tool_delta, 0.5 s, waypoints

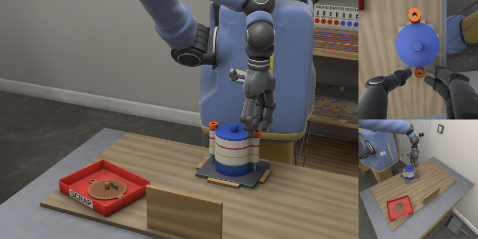R 210 700 1505, 0 100 -1, 56 1 83, 31, tips 0 -27 177, 15 26 178, -15 26 178. Base. Camera 874, 0 41 91, 100 1 0

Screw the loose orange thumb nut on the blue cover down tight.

R497502500500500391501t500500500i500500500m500501500 B500500500
